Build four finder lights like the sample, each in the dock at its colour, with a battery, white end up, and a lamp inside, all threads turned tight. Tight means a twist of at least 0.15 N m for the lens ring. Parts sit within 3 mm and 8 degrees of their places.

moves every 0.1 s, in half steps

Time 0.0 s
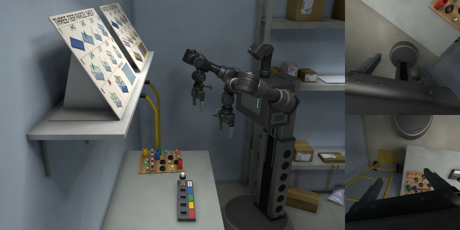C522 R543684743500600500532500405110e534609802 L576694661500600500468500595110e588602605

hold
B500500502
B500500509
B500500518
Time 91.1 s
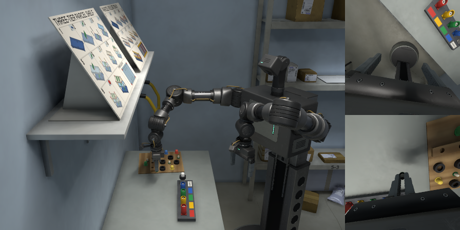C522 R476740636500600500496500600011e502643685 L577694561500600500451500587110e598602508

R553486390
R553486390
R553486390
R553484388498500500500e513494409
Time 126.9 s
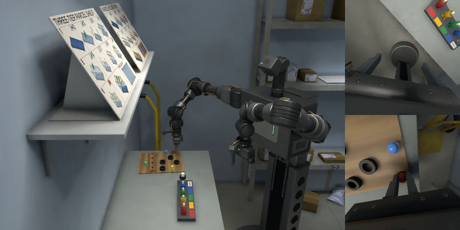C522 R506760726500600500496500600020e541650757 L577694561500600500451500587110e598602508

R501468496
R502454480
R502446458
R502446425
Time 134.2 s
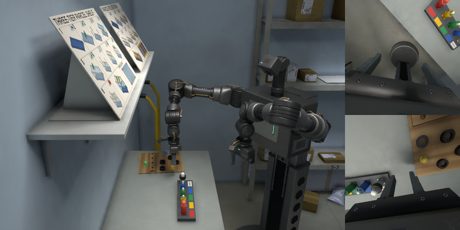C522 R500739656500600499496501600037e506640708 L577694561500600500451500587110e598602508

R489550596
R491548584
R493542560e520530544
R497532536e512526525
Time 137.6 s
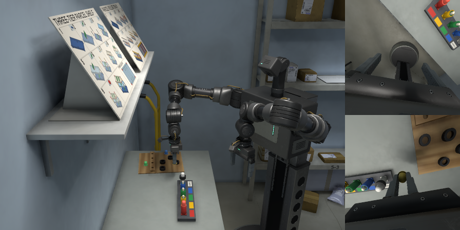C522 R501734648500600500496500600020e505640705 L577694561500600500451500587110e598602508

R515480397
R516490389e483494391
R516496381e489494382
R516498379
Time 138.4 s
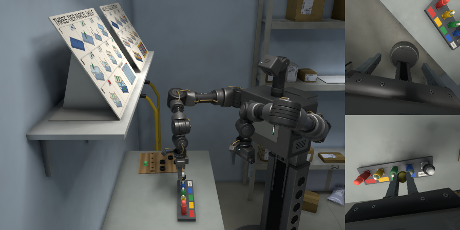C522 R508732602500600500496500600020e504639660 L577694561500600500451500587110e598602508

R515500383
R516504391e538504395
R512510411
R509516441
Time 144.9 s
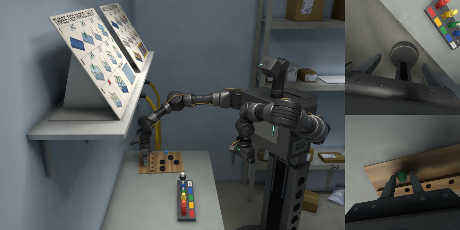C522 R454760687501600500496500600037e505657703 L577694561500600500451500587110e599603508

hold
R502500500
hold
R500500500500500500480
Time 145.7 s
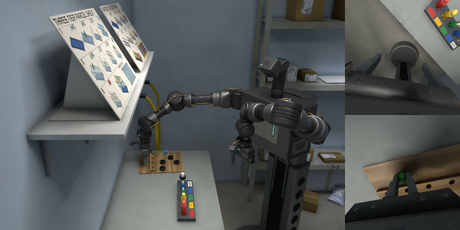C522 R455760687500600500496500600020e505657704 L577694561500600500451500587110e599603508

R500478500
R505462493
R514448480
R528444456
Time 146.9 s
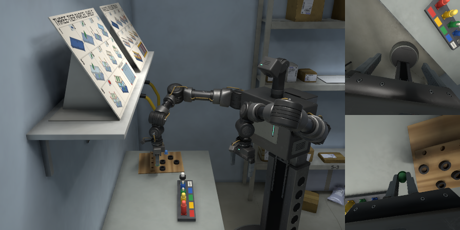C522 R477739651500600500496500600020e504643699 L577694561500600500451500587110e599603508

R561472401
R561476401
R561478401
R561482399e498478410
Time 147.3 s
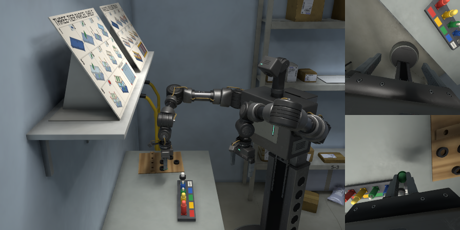C522 R489734631500600500496500600020e502641686 L577694561500600500451500587110e599602508

R561488399e504472403
R563492398
R563494400
R561496401
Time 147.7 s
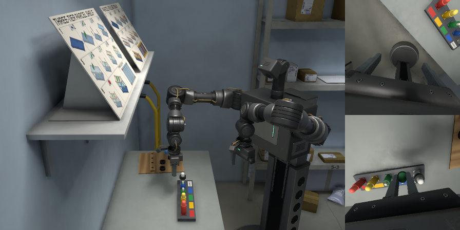C522 R501732611500600500496500600020e503638667 L577694561500600500451500587110e600603508

R555504408
R544510427
R529516450500500500500
R517516475
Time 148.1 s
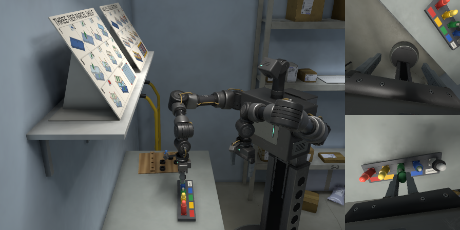C522 R510734596500600500496500600020e506641652 L577694561500600500451500587110e600603508

R506510491
hold
hold
hold
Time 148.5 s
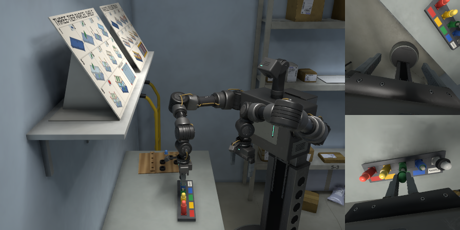C522 R511735595500600500496500600020e507642651 L577694561500600500451500587110e600603508

R500512502
R499524504
R499532504
R500532502
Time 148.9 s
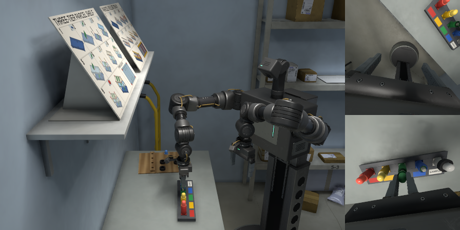C522 R511738595500600500496500600020e506644651 L577694561500600500451500587110e600603508

R500530500
R500524500
R500512500
hold
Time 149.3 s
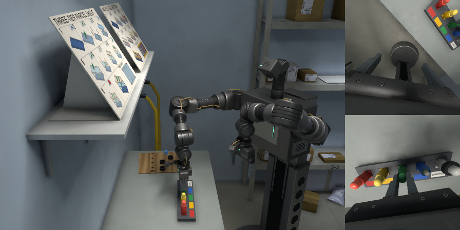C522 R511743595500600500496500600020e506648650 L577694561500600500451500587110e600603508

hold
R500500500
hold
R500500500500500500517
hold
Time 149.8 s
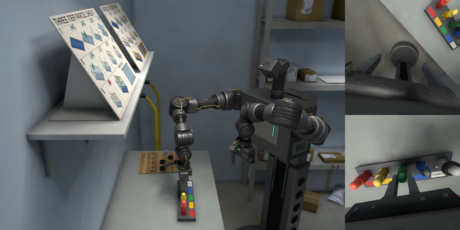C522 R511744595500600500496500600031e506648650 L577694561500600500451500587110e600603508

hold
hold
R500492500
R500478500
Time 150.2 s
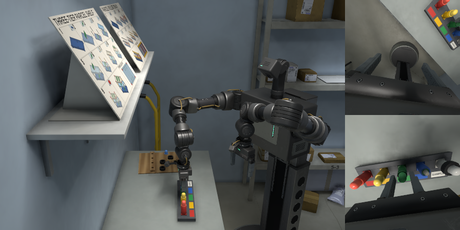C522 R511743596500600500496500600037e506648650 L577694561500600500451500587110e600603508

R499462504e499466506
R497448514
R494450535
R490466567
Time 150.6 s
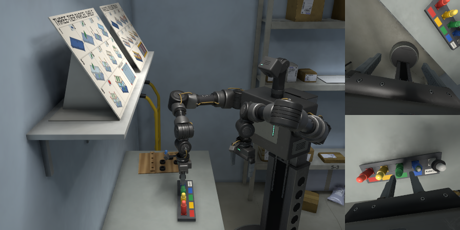C522 R510734600500600500496500600037e506641654 L577694561500600500451500587110e599603508

R483484594
R479496612
R480504620
R480508620
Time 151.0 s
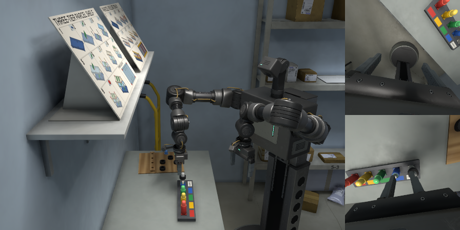C522 R506733622500600500496500600037e502639674 L577694561500600500451500587110e599603508

R480508618e501500614
R480508618e510498614
R480510618e516498611
R480514620
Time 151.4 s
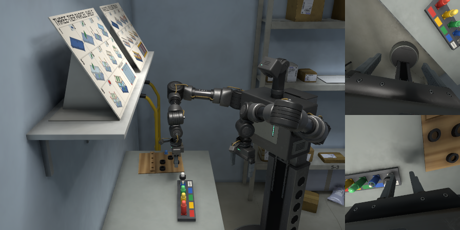C522 R503735642500600500496500600037e504639697 L577695561500600500451500587110e599603508

R478514618
R480518618
R480520618
R479518616
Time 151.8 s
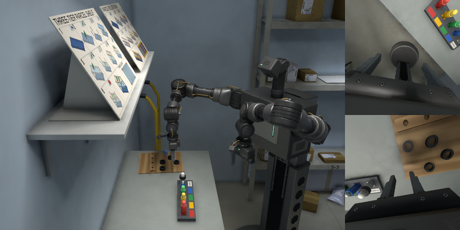C522 R499738665500600500496500600037e510642719 L577694561500600500451500587110e599603508

R479518616
R479518616
R480518618e553510577
R481518616e551508566
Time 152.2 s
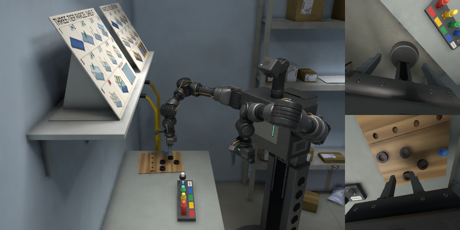C522 R494742692500600500496500600037e520645736 L577694561500600500451500587110e599603508

R479518616e550510560
R478518618
R479522612
R483526605
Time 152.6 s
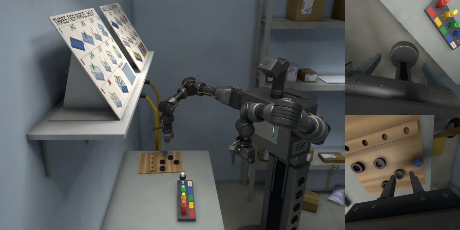C522 R490746714500600499496501600037e530647747 L577694561500600500451500587110e599603508

R486528585
R490526555
R495520528
R498510510
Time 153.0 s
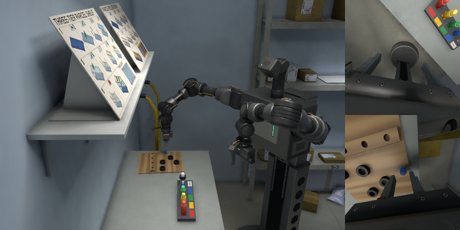C522 R488751724500600500496500600037e533649750 L577694561500600500451500587110e599603508

hold
hold
hold
R500516500
R498534502
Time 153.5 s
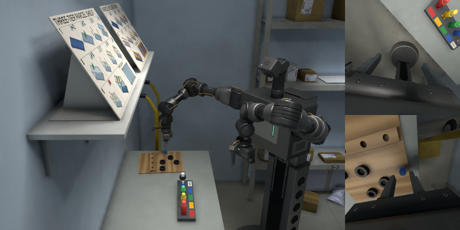C522 R488752724500600500496500600037e533650750 L577694561500600500451500587110e599603508

R498544502
R500540500
R502526500
R502510500
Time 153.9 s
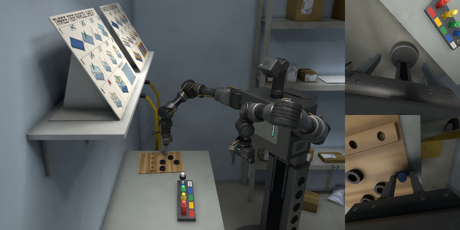C522 R488760725500600500496500600037e530652747 L577694561500600500451500587110e599603508

hold
hold
hold
R500500500500500500480
hold
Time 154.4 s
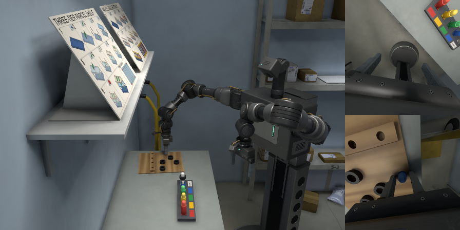C522 R488760725500600500496500600037e530652747 L577694561500600500451500587110e599603508

hold
hold
hold
hold
R500490500
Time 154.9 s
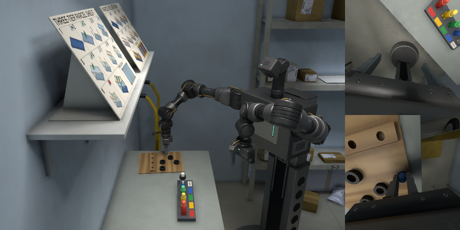C522 R488760725500600500496500600020e530652747 L577694561500600500451500587110e599603508

R500476500
R502458488
R506446469
R511444439
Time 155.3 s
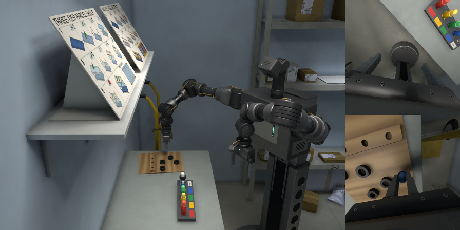C522 R489751721500600500496500600020e532650749 L577694561500600500451500587110e599603508

R518452412
R522460390
R524468380
R524472378
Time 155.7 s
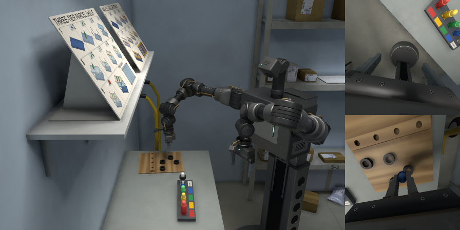C522 R493744700500600500496500600020e527648744 L577694561500600500451500587110e599603508

R526476381
R526474381e446482427
R526476379e444478419
R525474376
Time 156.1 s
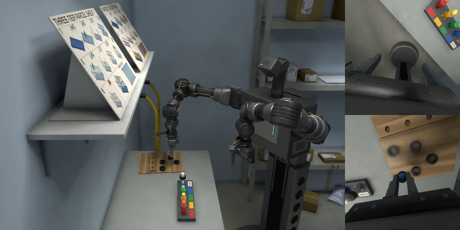C522 R497739679500600500496500600020e516645730 L577694561500600500451500587110e599602508

R526476379
R526474379
R526474379
R526478379
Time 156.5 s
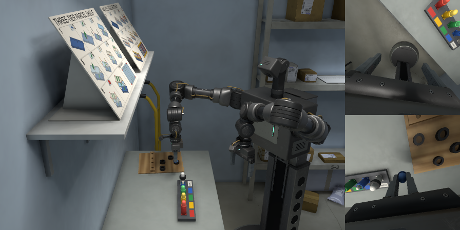C522 R503734652500600500496500600020e507642710 L577694561500600500451500587110e599603508

R526484381e472486385
R524490378e478474374
R525492376e487472370
R524494378e495482373
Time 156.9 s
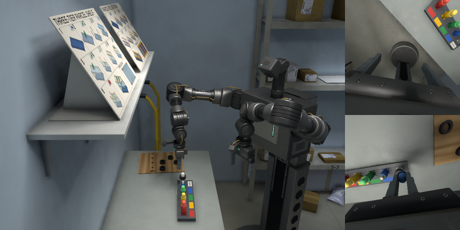C522 R508732628500600500496500600020e502638686 L577694561500600500451500587110e599602508

R524504389e501500386
R519508408e505506407
R513518437
R506516469
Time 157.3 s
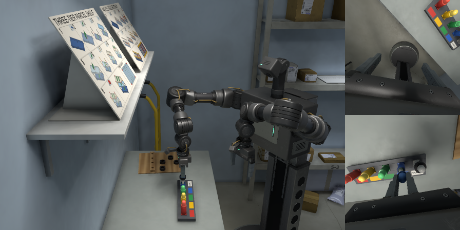C522 R511734612500600500496500600020e503639667 L577695561500600500451500587110e599603508

R502508488
hold
hold
hold
